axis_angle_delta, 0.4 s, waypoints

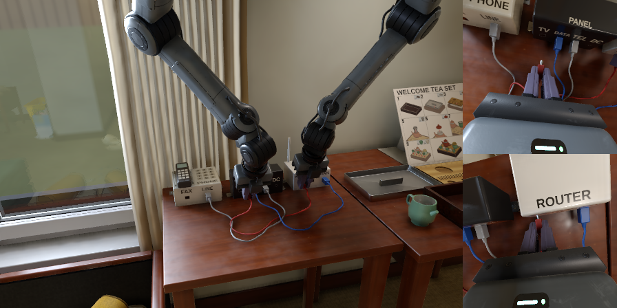R 387 -114 41, 41 0 -91, 1 -100 0, 12. L 318 83 71, 51 0 -86, 1 -100 0, 12. Base. Camera -493 269 545, 91 -16 -39, -19 -98 -4

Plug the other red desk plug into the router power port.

right position: 2.0 0.0 0.4; rotation: 0.11 -0.97 -0.20 0.6; gripper: 0.0
left position: 0.2 0.0 0.0; gripper: 0.0
base: 0.0 0.0 0.0
